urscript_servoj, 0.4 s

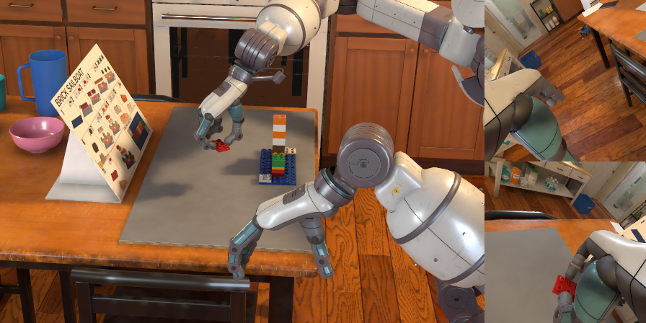R joints 140 42 -105 107 76 -50 38, 781 -43 135, 1 0 -100, 82 58 1, 13, tips 24 34 134, 26 80 135, 9 55 80. L joints 44 71 25 110 72 -91 11, 621 594 229, 0 0 -100, -100 0 0, 119, tips 21 13 152, 30 -130 154, 6 -130 154. Torso joints 283. Base. Camera 633 1671 969, 5 -89 -45, -100 -6 1
servoj([2.4409, 0.7285, -1.8241, 1.8700, 1.3283, -0.8750, 0.6568]) # right
rq_move(227) # right
set_thumb([0.024, 0.034, 0.134]) # right
set_index([0.026, 0.080, 0.135]) # right
set_middle([0.009, 0.055, 0.080]) # right
servoj([0.7680, 1.2316, 0.4342, 1.9234, 1.2620, -1.5824, 0.1969]) # left
rq_move(0) # left
set_thumb([0.021, 0.013, 0.152]) # left
set_index([0.030, -0.130, 0.154]) # left
set_middle([0.006, -0.130, 0.154]) # left
set_torso([0.283])
set_base([0.000, 0.000, 0.0000])

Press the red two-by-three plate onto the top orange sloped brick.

servoj([2.5653, 0.8489, -1.8389, 2.1154, 1.2160, -1.1077, 1.0904]) # right
rq_move(255) # right
set_thumb([0.025, 0.041, 0.131]) # right
set_index([0.027, 0.073, 0.133]) # right
set_middle([0.009, 0.056, 0.079]) # right
servoj([0.7659, 1.2306, 0.4319, 1.9242, 1.2588, -1.5813, 0.1966]) # left
set_torso([0.284])
set_base([0.000, 0.000, -0.0002])
